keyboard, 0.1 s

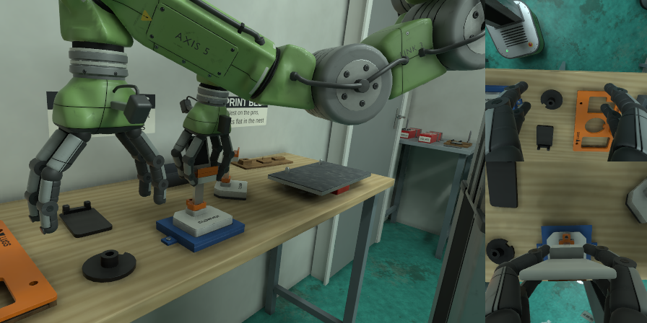R -73 191 645, -11 99 10, 68 0 73, 48, tips 19 -31 145, 18 33 146, -18 33 146, -18 -31 146. L -160 157 377, 0 100 0, -68 0 -73, 118, tips 19 67 147, 18 -67 147, -18 -67 147, -18 67 146. Base. Camera 318, 2 24 97, 100 -7 0

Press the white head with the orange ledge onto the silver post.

R> z6 thumb 0 -4 0 index 0 3 0 middle 0 3 0 ring 0 -5 0
